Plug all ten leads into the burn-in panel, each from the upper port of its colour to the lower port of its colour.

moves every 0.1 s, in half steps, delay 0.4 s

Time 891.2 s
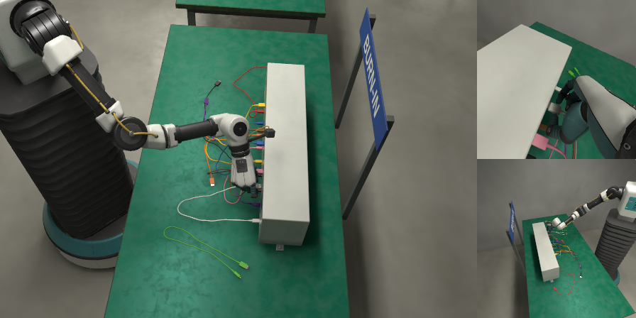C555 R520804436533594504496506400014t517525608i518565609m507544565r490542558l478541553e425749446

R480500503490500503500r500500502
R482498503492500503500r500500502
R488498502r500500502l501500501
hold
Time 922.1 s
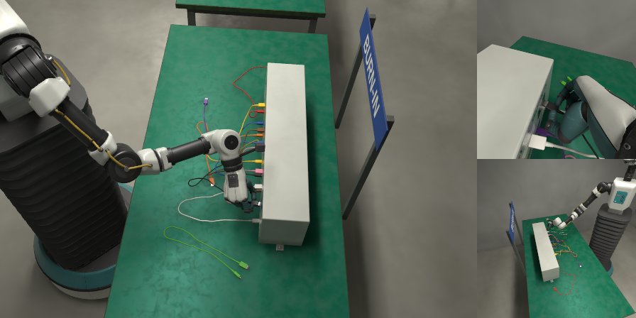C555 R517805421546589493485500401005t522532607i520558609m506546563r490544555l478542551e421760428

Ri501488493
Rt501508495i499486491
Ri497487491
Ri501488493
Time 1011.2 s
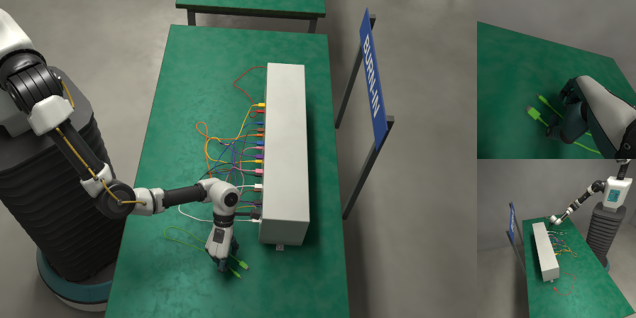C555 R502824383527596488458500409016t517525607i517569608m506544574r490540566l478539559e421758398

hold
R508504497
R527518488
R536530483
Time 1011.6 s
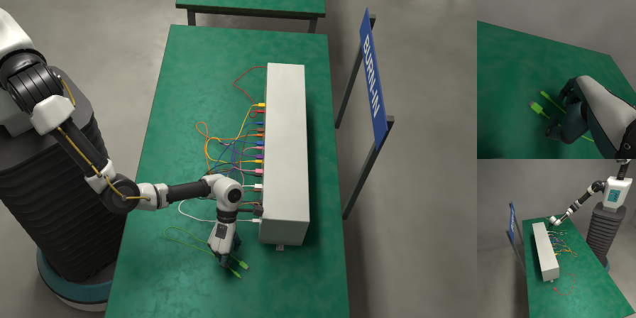C555 R503824385527596487456500410017t517525607i517569608m506544574r490540566l478539559e423759403

R533532487
R521530491498498500500
R508526497
R500518500
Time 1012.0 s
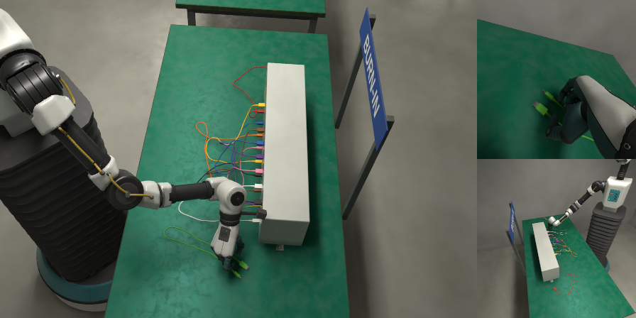C555 R506826383527596487456500410017t517525607i517569608m506544574r490540566l478539559e426759406

R494516503
Ri499502503
hold
hold
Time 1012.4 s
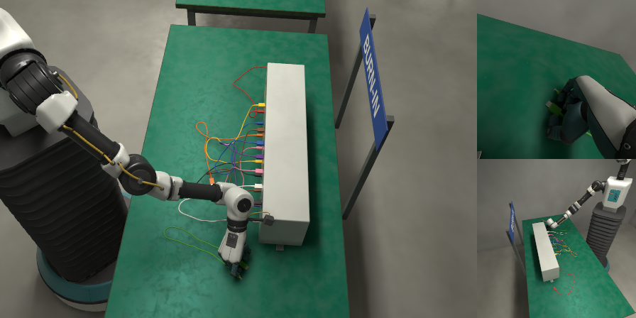C555 R511832381526595486457499410016t517525607i518568606m506544574r490540566l478539559e433757417

R494508501511500494500i498503504
R494504501516500488500
R493500497520500485500i498503504
R492498497518500487500i498504504
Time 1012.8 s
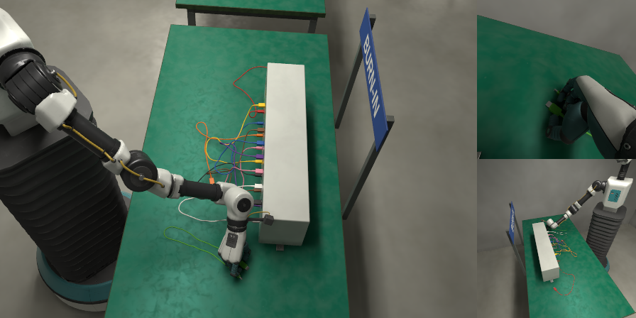C555 R511832381526595485457498410016t517525607i518568606m506544574r490540566l478539559e435756419

R491500491
R488504486i498505503
R487504480504500499500i498506503
R487504478
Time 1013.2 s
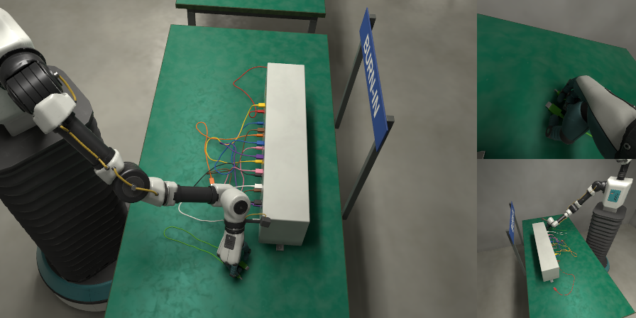C555 R511831381532594492457507410016t517525607i517567607m506544574r490540566l478539559e430758410

R487494482i498508503
R487482492i498509503
R482474515495500505500
R477468536487500510500i500501499
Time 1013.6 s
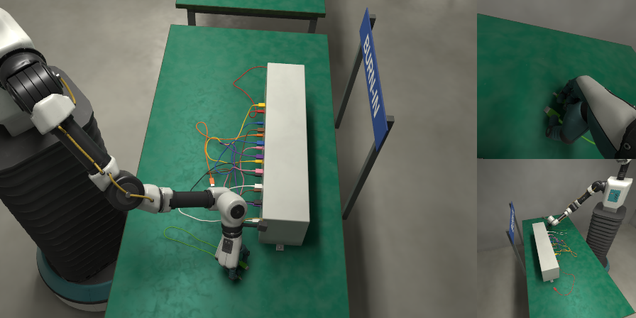C555 R510830379535594496458512410015t517525607i517566608m506544574r490540566l478539559e427757404

R474470546486500512500i501496498
R478474542488500512500i501495497
R485486524491500507500
R494494511
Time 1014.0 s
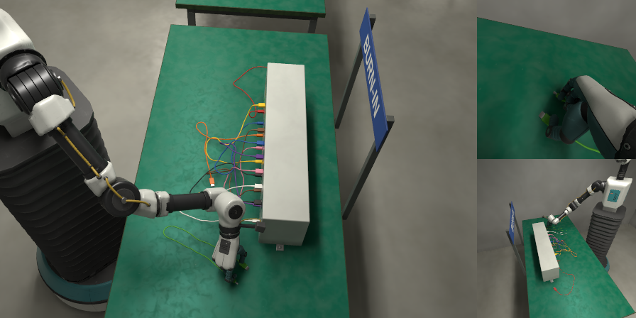C555 R507827378533594494457509410019t517525607i516574611m506544574r490540566l478539559e424756399

hold
hold
hold
R517512492500502500500
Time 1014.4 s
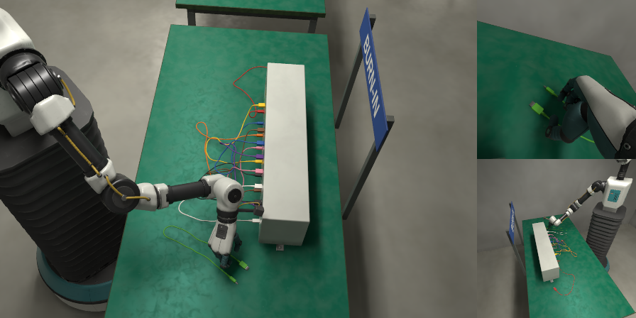C555 R503823385527595487457500410017t517525607i517569608m506544574r490540566l478539559e423759402

R532526485
R536534487
R527532490
R514528496
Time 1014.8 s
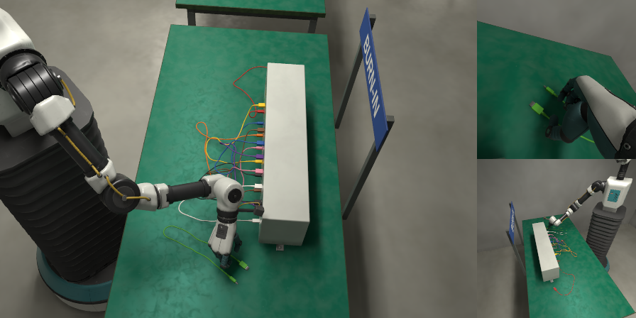C555 R503824385527595487457500410017t517525607i517569608m506544574r490540566l478539559e423759403

R502524500
R496512501
hold
Rt500501500i501497499m500500499
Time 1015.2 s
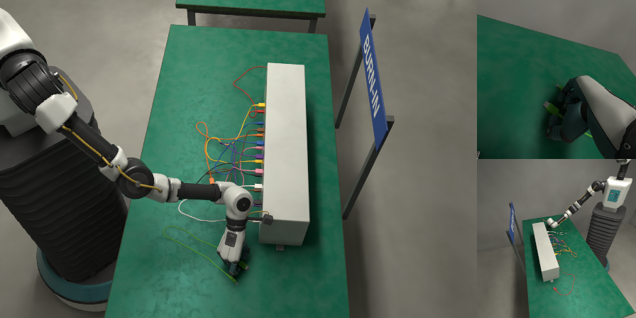C555 R510830382526596487456500410017t517525607i517569608m506544574r490540566l478539559e432757414

Rt500506499i501493498m500500497r500500497l501501498
Rt501510498i502489496
Rt501516496i502486494m500500497r500500497l501501497
Rt502517494i503485493m500500497r500500497l501500498
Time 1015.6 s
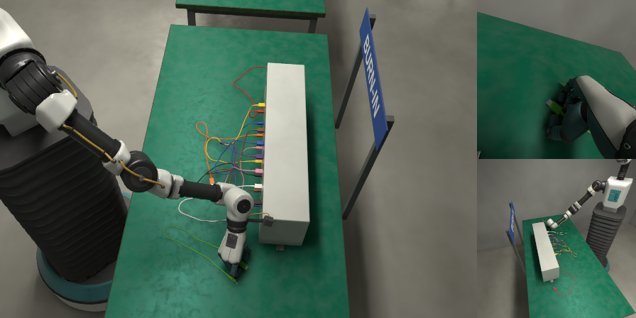C555 R511833382527595487456500410017t517525605i517569607m506544574r490540566l478539559e435756419

Rt501516494i502486494m500500497l500500498
Rt501516494i502485493m500500497r500500497l500500498
R494494501t501517493i498483491m500500497l500500498
R494480501t503517491i494483489m500500497r500501497l500501498
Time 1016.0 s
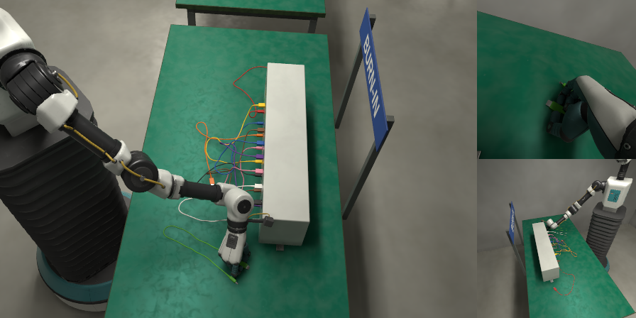C555 R511833382527595487456500410006t518532604i519560604m506544571r490540563l479540557e435756419

R492458503t504517491i499480488m500500497l500501498
R493436507500496500500t504517490i501482488m500500497r500501497l500501498
R488422516500492500500t504513493i501486492m500500497l500501498
R482416527500486500500i502486491m500501498r500501498l500501498
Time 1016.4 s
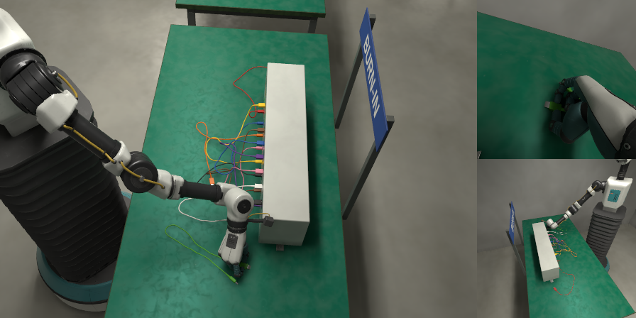C555 R511833382527595487456500410003t517535605i523561607m506544567r490540560l479540554e434756418

R477412538500482500500t502515491i501484490
R471412549502476502500t502517490i500482488r500502499
R466412559502468502500t503519488i501481486
R460424570500462502500i502481487
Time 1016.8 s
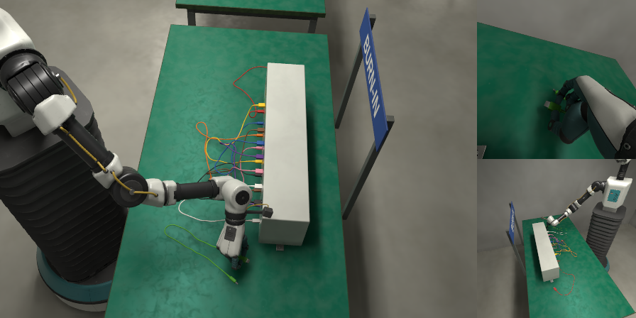C555 R510823383527595487458500409003t518534606i520560608m506544564r490541557l478541552e428757407

R456440575500460502500
R454458577500460502500
R457476579500460502500
R458508577500460502500
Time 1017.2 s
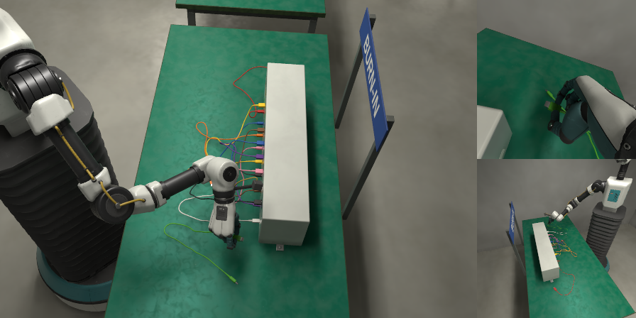C555 R503804394529596493477500403004t518534606i519560608m506545563r490543556l478542551e422753392

R460536572500462500500
R466546559500470500500
R476542546500478500500
R488526526500488500500t502518489i504482489
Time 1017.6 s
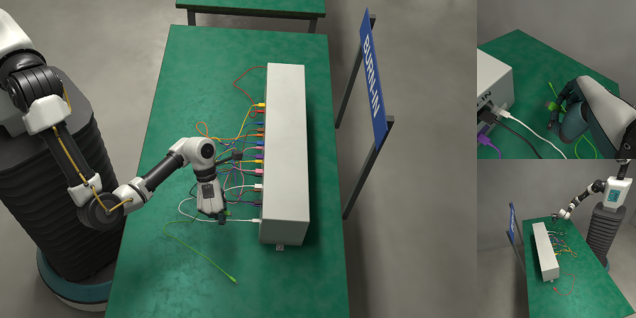C555 R494797410529596501505500400004t519533607i518560608m506545563r490543555l478542551e416753386

Rt501514492i503486492m500501499
Rt500509495i502490494r499501499
R500498500502500500500i502491494
hold
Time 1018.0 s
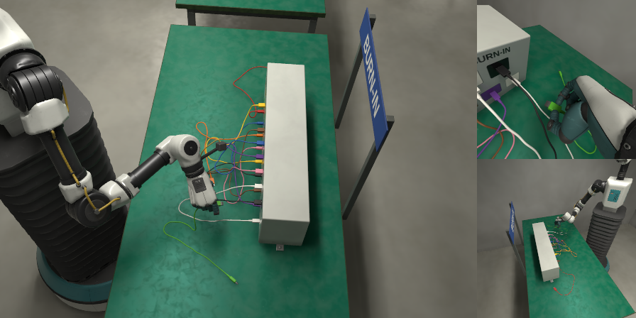C555 R488806421527596506525500403004t519533607i518560608m506545563r490543555l478542551e404764395

Ri502491495m500500501r500500501
hold
hold
hold
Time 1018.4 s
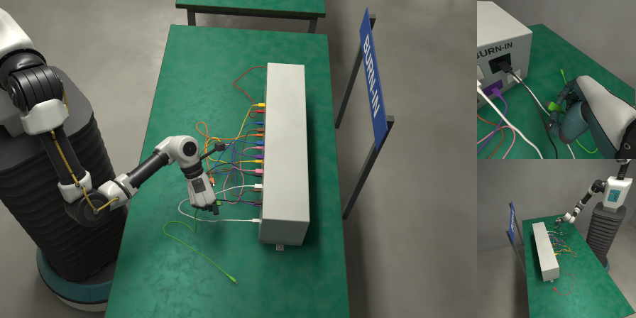C555 R488806421527596507525500403005t519533606i518560607m506546562r490544555l478542551e402765396

R500498502
hold
R500498502
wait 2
B501502500
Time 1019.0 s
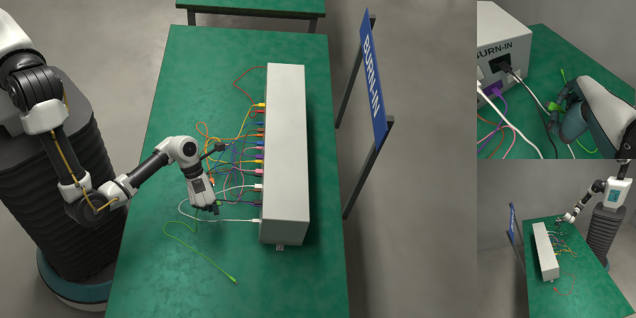C555 R488807421527596508525500403005t519533606i519560607m506546563r490544556l478542551e402765396

B506507500
B512515500
B519524499
B526533499
B531539499
R501498508 B535544499
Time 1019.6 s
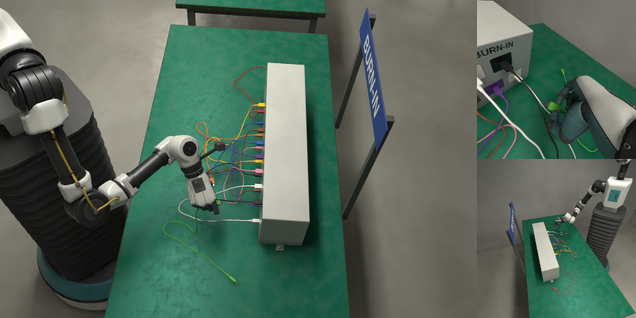C555 R488807422527596508525501403005t519533606i519560607m506546563r490544556l478542551e402765397

B538549499
B541552499
B542553499
B542552499
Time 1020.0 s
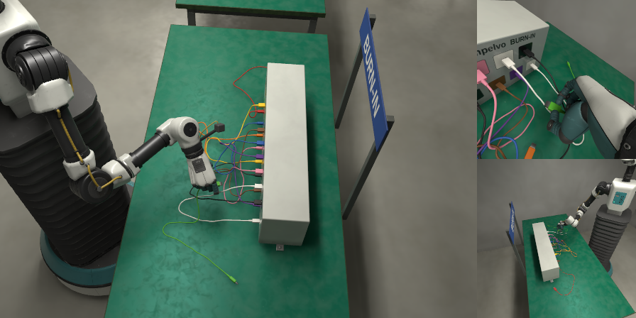C555 R487806442528596508525500403005t519533606i519560607m506546563r490544556l478542551e401765414

B540551499
B538548499
B535544499
B531538499
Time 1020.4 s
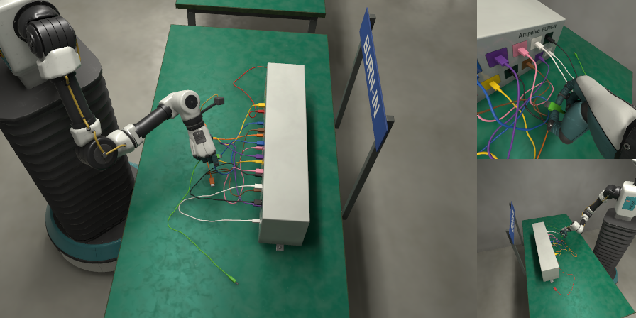C555 R486807470528596507525500403005t519533606i519560607m506546563r490544556l478542551e400765442

Rt499508496 B525532499
B519524499
B512515499
B506507500
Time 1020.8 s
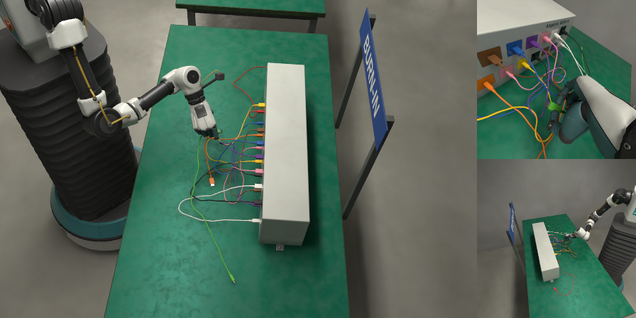C555 R486807496527596507525500403005t519533606i519560607m506546563r490544556l478542551e400765468

hold
hold
hold
hold
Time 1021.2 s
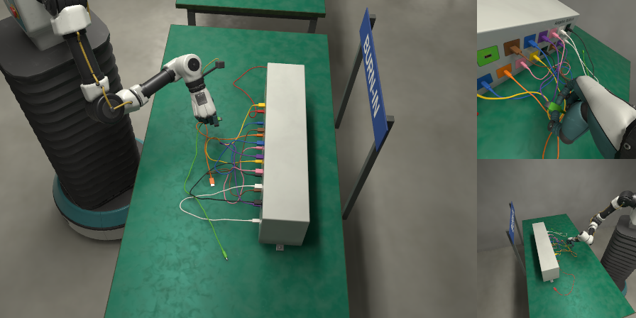C555 R485807507527596507524500403005t518533606i519560608m506546563r490544556l478542551e399764481

hold
hold
hold
hold
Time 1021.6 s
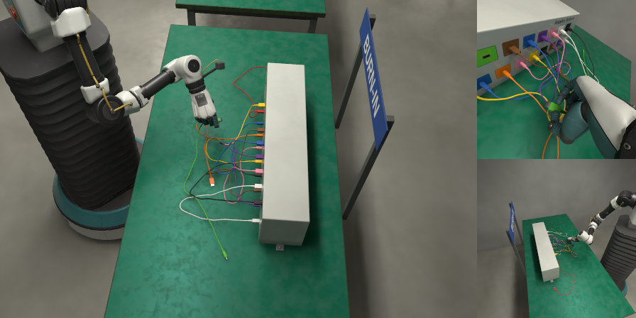C555 R485807506527596507524501403005t518533606i519560608m506546563r490544556l478542551e399765482

hold
hold
hold
hold
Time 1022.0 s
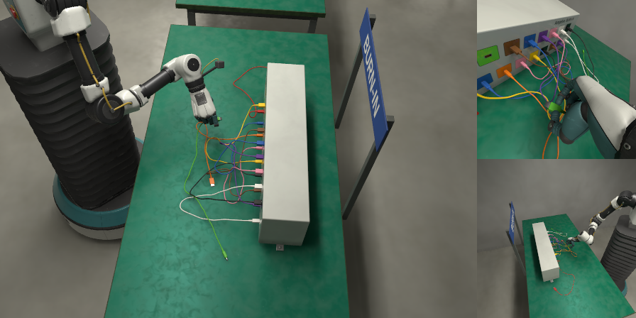C555 R485807507528596507524500403005t518533606i519560608m506546563r490544556l478542551e399765482

hold
R517496505500506500500
R539496506500514500500
R564498508500522500500
R576498510498526500500
R583498513498528500500t502509496i502489494
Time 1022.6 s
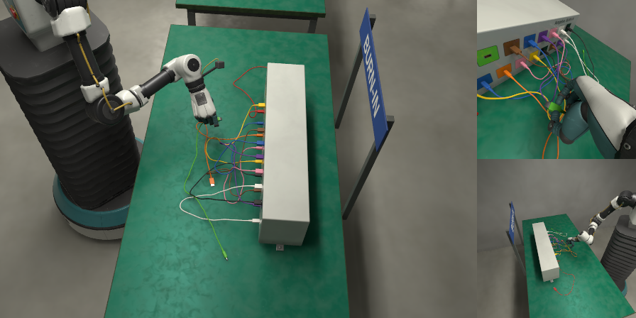C555 R485807507528596507524500403005t518533606i519560608m506546563r490544556l478542551e399765482

R581496512500526500500t502511494i502487492
R562496509500520500500t502514493i502486491
R543494505500514498500t502516492i503484490
R519496503500508498500t502518490i504483488
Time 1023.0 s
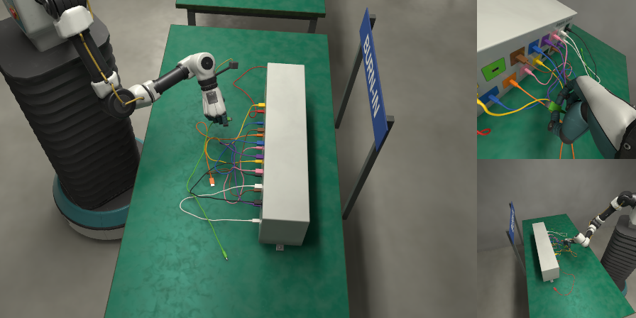C555 R496807508528596504511500401005t517533606i519560608m506546563r490544556l478542551e409766493

R504496501t502514493i501486491r500500499
Rt501509495i502490494m500500499
Rt501509496i502491495
hold
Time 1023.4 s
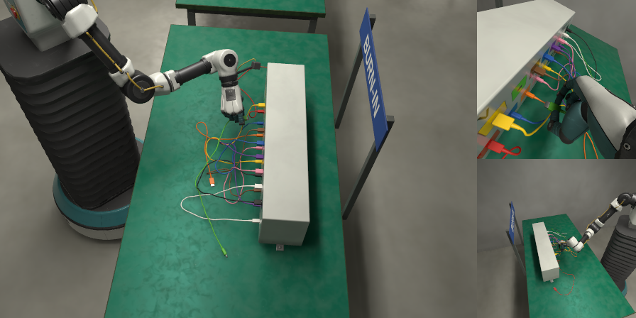C555 R510807509528596499496500400005t518533606i520559608m506546563r490544556l478542551e421764507

Ri502491494
R498496500
hold
R496496499
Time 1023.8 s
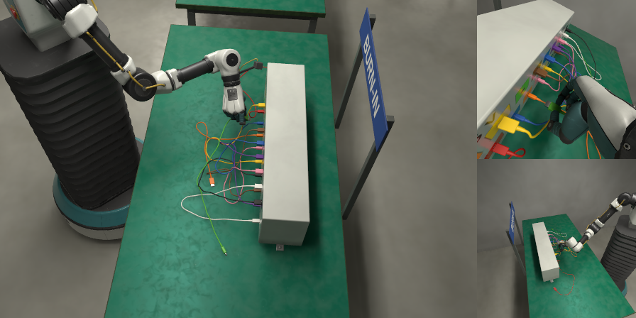C555 R511807509528596499495500400005t518533607i518559608m506546562r490543555l478542550e422764508

hold
R498496500
hold
hold
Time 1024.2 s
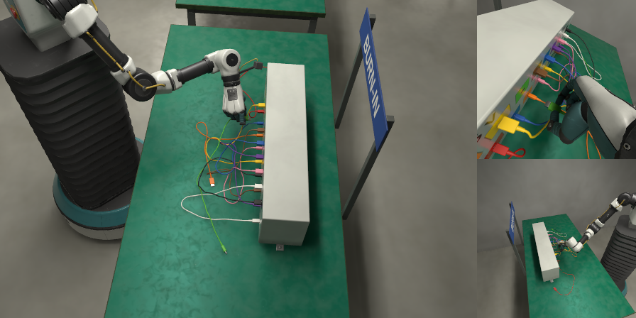C555 R511807509528596499495500400005t518533607i518559607m506546562r490543555l478542550e422764508

R506494501499498494500
R516492502498496488500
R524492500499492482500
R526492500499492480500
R528492498499492480500
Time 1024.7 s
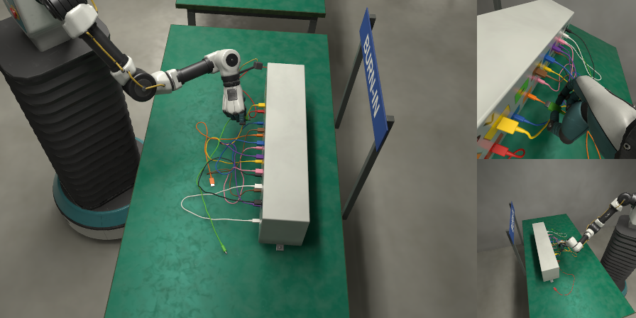C555 R511807509528596499495500400005t518533607i518559607m506546562r490543555l478542550e422764508

R526492498499492480500
R524492498499492482500
R520494501500494484500
R516494500
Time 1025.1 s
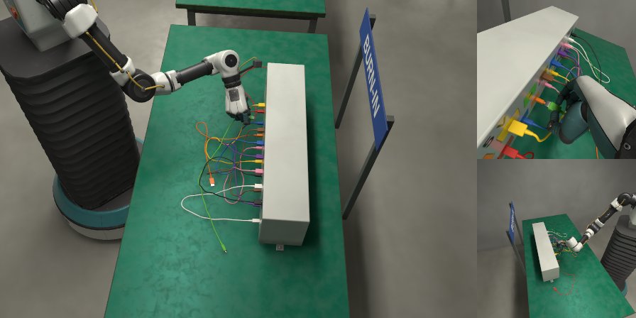C555 R515806509537593500499500400005t518533607i518559607m506546562r490543555l478542550e421764507

R508496501499498496500
R504494501
hold
hold
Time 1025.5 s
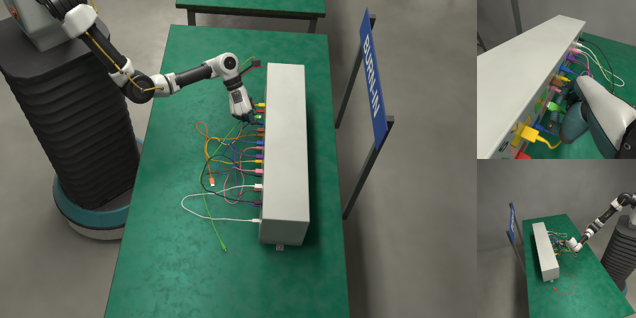C555 R522805509549587502505499400005t518533607i518559607m506546562r490543555l478542550e421764506

hold
hold
R500496502
hold
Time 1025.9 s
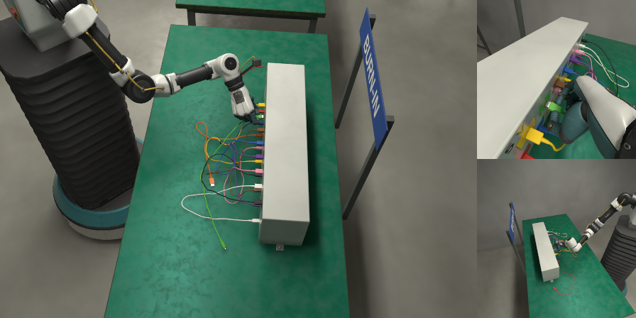C555 R523804509551586502506499400005t518533607i518559607m506546562r490543555l478542550e421764507

R502496502
hold
Rt500509495i502491495m500500501
Rt500511494i502489494
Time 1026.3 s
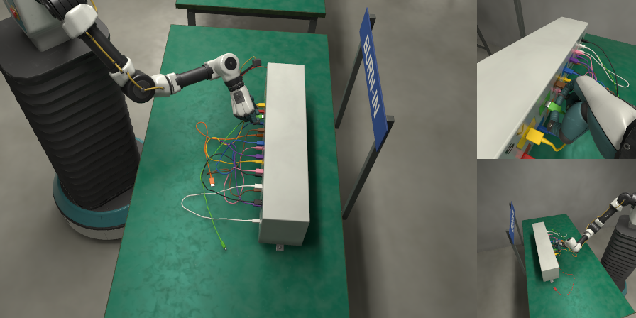C555 R524804509551586502505499400005t518533607i518559607m506546562r490543555l478542550e421764507

Rt500510495i502490494
Rt500512494i502488493
Rt500509496i502491495
Rt501511494i502489493
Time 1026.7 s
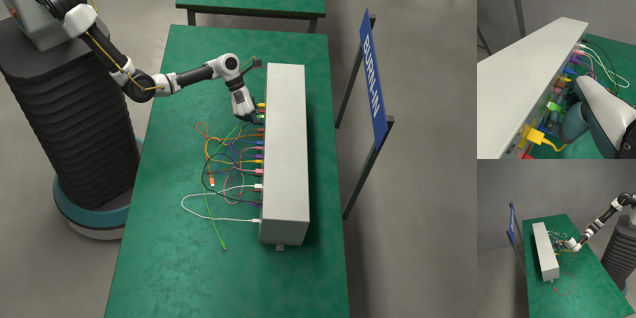C555 R524804509551586502505499400005t518533607i519559607m506546562r490543555l478542550e422764507

Rt501514492i503486491
Rt502516491i503485490
R498498500504500499500t501515492i503485491
R496496501508500499500t501516491i503485490
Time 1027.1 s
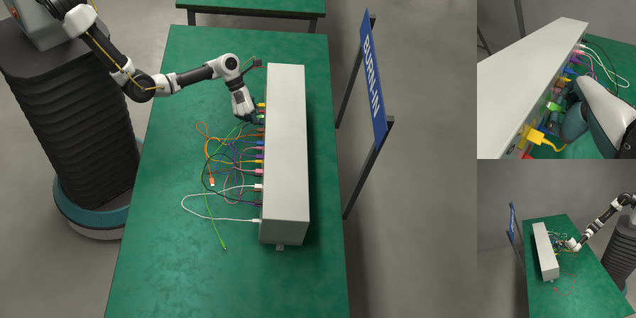C555 R524804509551586502505499400005t518533606i519559607m506546563r490543555l478542550e422764507

R496496499508500499500i503485491
R498494500t501511495i501489494m500500499
R500496502502498500500t502508496i500491494
hold
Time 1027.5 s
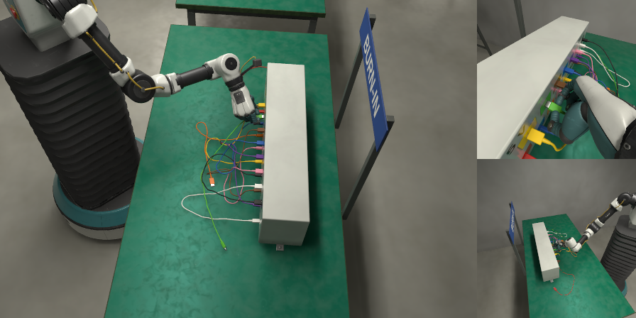C555 R524804509551586503505501400005t518533606i519559607m506546563r490543555l478542550e421764507

R502496502
Rm500500501
Rt501510495i501490494
Rt502512494i502488493
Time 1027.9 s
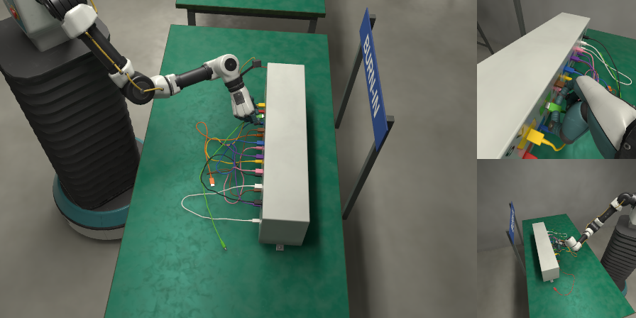C555 R524804509551586506506504400005t517533606i519560608m506546562r490543555l478542550e421764504

Rt502514493i502486492
Rt502516491i503484490
Rt503518490i501483488
Rt505520488i497482487
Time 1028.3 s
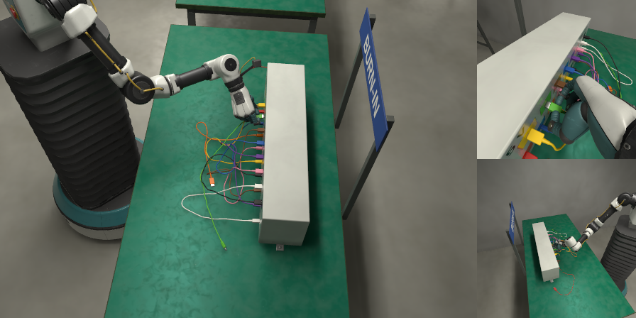C555 R524804509551586506506504400005t517533606i518560607m506546563r490543555l478542550e421764504

Rt505518489i501483488
Rt504515491i502486491
Rt504517490i503484490
Rt504519488i503483488
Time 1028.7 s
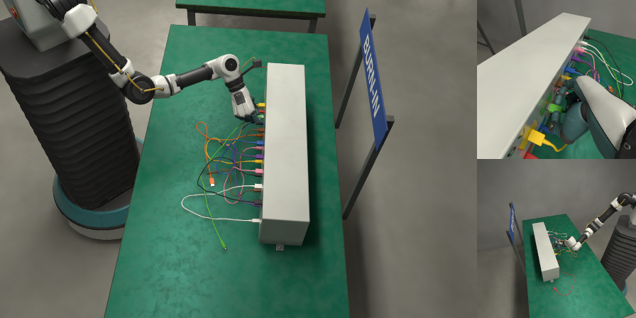C555 R524804509552585506506504400005t516533607i520559607m506546563r490543555l478542550e421763504

Rt504520487i502482487
Rt504519488i504484489
Ri503484490
Rt500515491i502490495m500500499
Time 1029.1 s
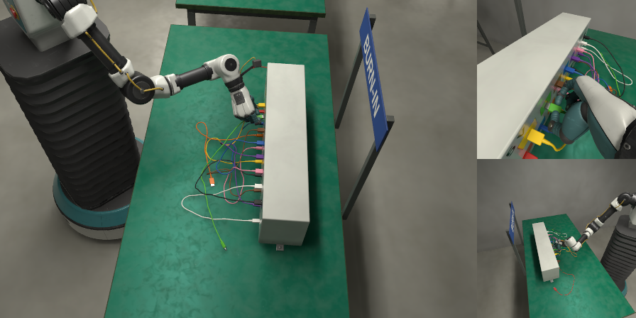C555 R524804509551586507506504400005t517533607i519559607m506546563r490543555l478542550e421764504

Rt500514491i501492497
Rt500516489i501491497
Rt501519488i502489496
Rt501520486i503487495m500500501
